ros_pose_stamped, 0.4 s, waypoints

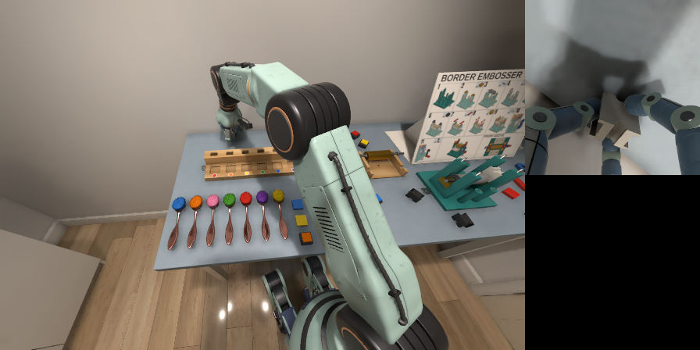R 661 117 25, 20 5 -98, -11 99 3, 22, tips 0 -17 146, 20 10 146, -16 8 146. Base. Camera 77 185 507, 57 -20 -80, -34 -94 0
pose: {position: {x: 0.6613, y: 0.1170, z: 0.0246}, orientation: {x: -0.051, y: 0.993, z: 0.022, w: 0.102}}
gripper: {position: 0.0221}
thumb: {thumb_x: 0.0000, thumb_y: -0.0173, thumb_z: 0.1458}
index: {index_x: 0.0196, index_y: 0.0103, index_z: 0.1464}
middle: {middle_x: -0.0158, middle_y: 0.0077, middle_z: 0.1465}
base: {forward: 0.0000, left: 0.0000, turn_left: 0.000}

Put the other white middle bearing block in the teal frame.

pose: {position: {x: 0.6479, y: 0.1630, z: 0.0517}, orientation: {x: -0.051, y: 0.993, z: 0.021, w: 0.101}}
gripper: {position: 0.0076}
thumb: {thumb_x: 0.0000, thumb_y: -0.0137, thumb_z: 0.1444}
index: {index_x: 0.0123, index_y: 0.0073, index_z: 0.1436}
middle: {middle_x: -0.0077, middle_y: 0.0048, middle_z: 0.1428}
base: {forward: 0.0001, left: -0.0001, turn_left: 0.000}
